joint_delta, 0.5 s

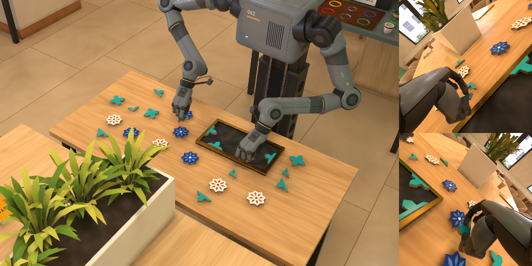R joints 9 74 -65 131 -4 -51 80, 398 -198 54, 0 -1 -100, 99 17 0, 7, tips 17 29 108, 25 60 109, 6 45 64, -14 43 57. L joints -9 32 -35 122 -1 -64 37, 449 153 58, 1 0 -100, -99 16 -2, 0, tips 17 -35 108, 25 -55 109, 6 -45 64, -13 -42 57. Torso joints 737. Base. Camera 1612 747 1364, -60 -43 -67, -60 80 3

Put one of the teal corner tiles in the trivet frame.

R699329389425651528238493t501508497i500494497m500500500r500500500 L414457539505377470619500t501493497i499507496m500500500r500501500 B500500500
